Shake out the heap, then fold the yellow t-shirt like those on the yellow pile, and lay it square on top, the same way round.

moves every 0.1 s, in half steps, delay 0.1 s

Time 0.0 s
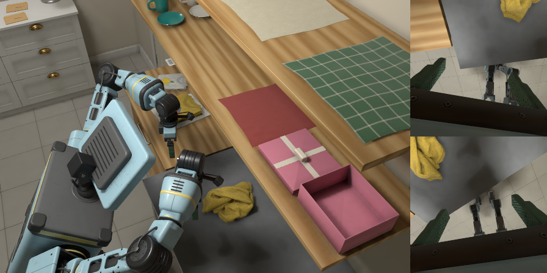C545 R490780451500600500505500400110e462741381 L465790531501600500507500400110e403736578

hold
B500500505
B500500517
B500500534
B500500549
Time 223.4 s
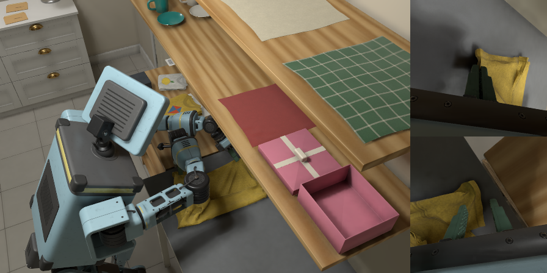C545 R468853552500600500498500600040e490790478 L534855567555574463524443421002e427817596

R498508502
R498508502
R498510500
R500512500
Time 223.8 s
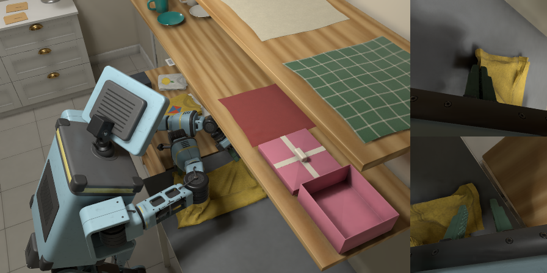C545 R467855552500600500498500600040e489791479 L534855567555574463524443421002e427817596

R500512500
R500512500
R500512500
R502510500
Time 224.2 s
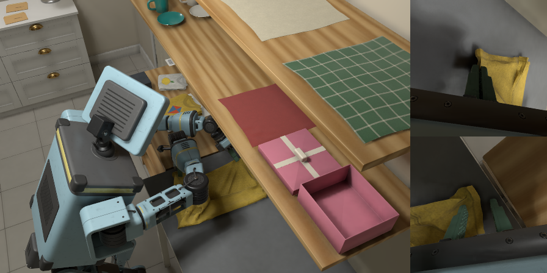C545 R467858552500600500498500600040e489793479 L534855567555574463524443421002e427818596

R500510500
R500500500
hold
hold
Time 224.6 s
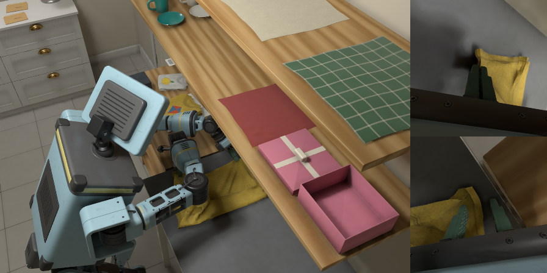C545 R467858552500600500498500600040e489793479 L534855567556574463524443421002e427818596

hold
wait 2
R500502500500498500490
hold
hold
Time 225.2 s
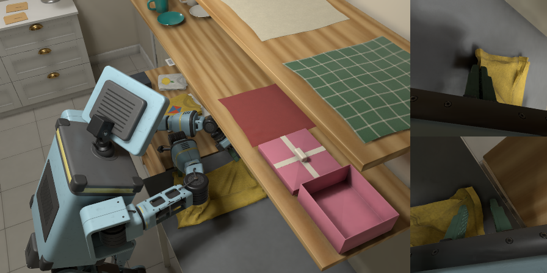C545 R467858552500600500497500600039e489793479 L534855567555574463524443421002e427818596

R500502502502500500500
R500502502502500500490
hold
hold
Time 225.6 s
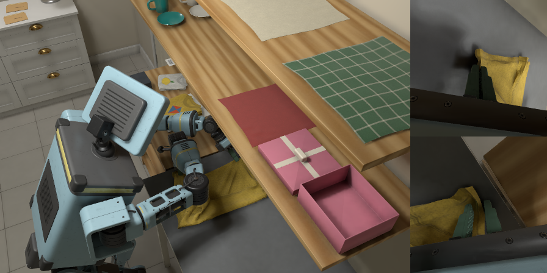C545 R467858552500600500497500600020e489793479 L534855567556574463524443421002e427818596

hold
R500504502500500500480
hold
hold
R500504500
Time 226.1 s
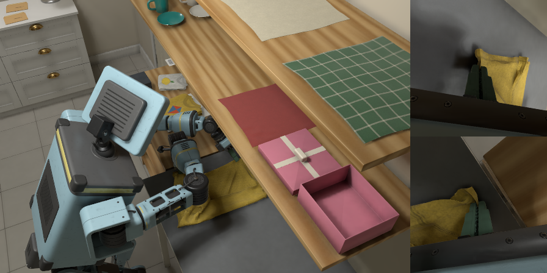C545 R467858552500600500497500600003e489793479 L534854567556574463524443421002e427817596

hold
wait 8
R498490500502498502500 L500496500
R498478502 L500494500502500500500
R498470502504496501500 L500492500
